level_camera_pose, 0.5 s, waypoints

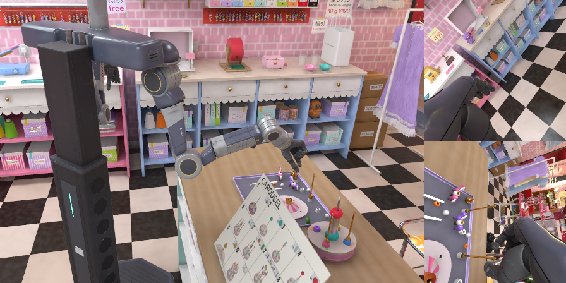R 344 699 1219, 48 86 -19, 40 -3 92, 13, tips 15 27 124, 15 67 125, 7 44 74, -10 40 66, -22 39 59. L -469 569 1752, 0 100 -1, -16 -1 -99, 96, tips 15 12 123, 21 -106 124, 4 -106 125, -13 -107 122, -28 -104 102. Base. Camera 858, 1 44 90, 100 -3 0
R586675555548586481540497592013t500500500i500500500m500500500r500500500l500500500 L383642688500600499484499401096t500500500i500500500m500500500r500500500l500500500 B500500500

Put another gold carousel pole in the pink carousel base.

R598676555564564457556500583013t501500500l501500499
